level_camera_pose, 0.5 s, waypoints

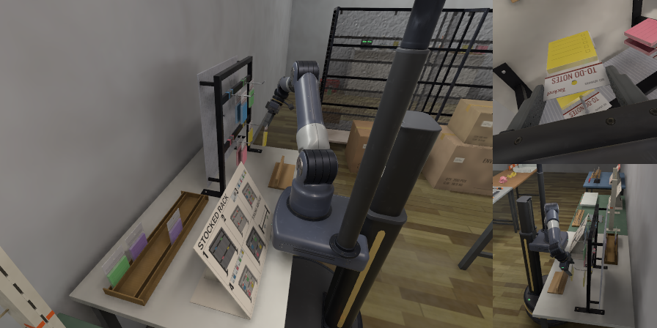R 115 505 1207, -41 87 -26, -25 -38 -89, 81. Base. Camera 749, 1 53 85, 100 -1 0
R529626552459587474475462411081 B500500500

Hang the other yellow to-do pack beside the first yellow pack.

R524622553480593469467464413077
